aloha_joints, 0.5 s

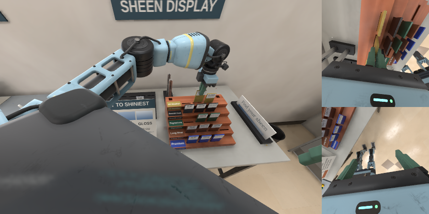R joints 115 56 -80 126 -68 103 -107, 317 -235 344, 0 0 -100, 1 -100 0, 110. L joints 106 13 -102 57 -79 87 -8, 579 112 219, -1 1 -100, -78 -62 0, 5. Torso joints 514. Base. Head 33 47. Camera 83 44 588, 57 38 -73, 55 -83 0
[1.848, 0.225, -1.772, 0.999, -1.375, 1.512, -0.145, 0.04, 2.002, 0.982, -1.388, 2.206, -1.184, 1.801, -1.865, 1.00, 0.514, 0.000, 0.000, 0.000, 0.584, 0.823]

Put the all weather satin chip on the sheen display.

[1.830, 0.224, -1.777, 0.994, -1.384, 1.496, -0.149, 0.00, 2.002, 0.982, -1.388, 2.206, -1.184, 1.801, -1.865, 1.00, 0.514, 0.000, 0.000, 0.000, 0.584, 0.823]
